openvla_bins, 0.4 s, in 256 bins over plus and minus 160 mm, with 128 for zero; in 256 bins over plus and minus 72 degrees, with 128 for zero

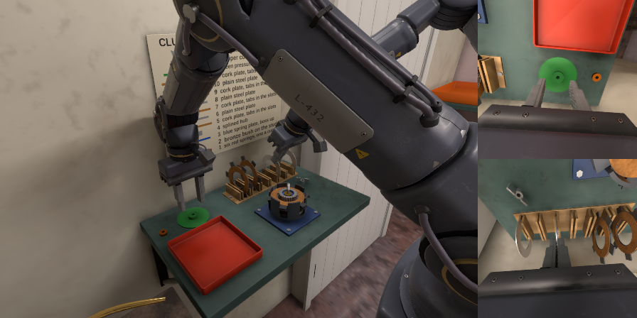R 109 -2 749, -27 62 73, -78 30 -54, 1. L -115 101 627, 4 90 44, -78 30 -54, 41. Base. Camera 408, -4 -90 -43

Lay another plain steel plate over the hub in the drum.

127 123 126 128 128 128 0 128 128 128 128 128 128 95 128 128 128
